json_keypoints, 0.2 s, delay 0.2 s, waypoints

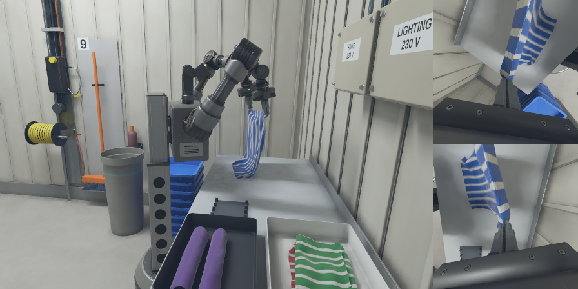R 438 -145 362, 22 0 -97, 97 0 22, 3. L 439 112 361, 22 0 -98, -98 0 -22, 2. Base. Camera -124 -1482 558, 21 94 -25, 98 -22 1
{"right": {"points": [411.2, -145.7, 478.7, 426.9, -145.3, 359.2, 449.0, -145.3, 364.3]}, "left": {"points": [413.1, 111.8, 477.9, 428.3, 111.8, 358.4, 449.7, 111.7, 363.1]}, "base": [0.0, 0.0, 0.000]}

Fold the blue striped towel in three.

{"right": {"points": [379.6, -145.5, 525.0, 394.2, -145.3, 405.2, 418.7, -145.3, 410.8]}, "left": {"points": [380.2, 111.5, 524.2, 396.7, 111.8, 404.9, 416.2, 111.7, 409.3]}, "base": [0.1, 0.0, 0.001]}
